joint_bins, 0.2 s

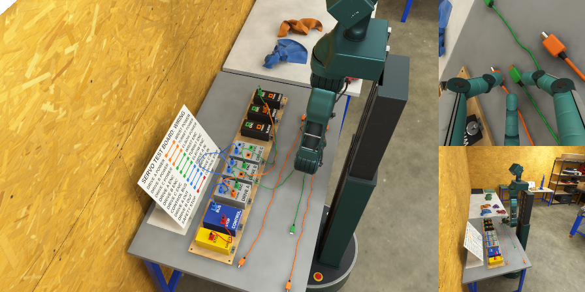R joints 96 -27 92 137 -27 38, 115 -307 43, 15 -69 -71, -15 69 -71, 32, tips 0 -24 152, 21 12 153, -21 12 152. Torso joints 806. Base. Camera 79 1076 1556, 22 -58 -78, -95 -30 -5

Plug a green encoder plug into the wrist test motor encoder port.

123 137 115 140 129 116 54 128 128 128 128 128 128 128 128 128 128 128 128 128
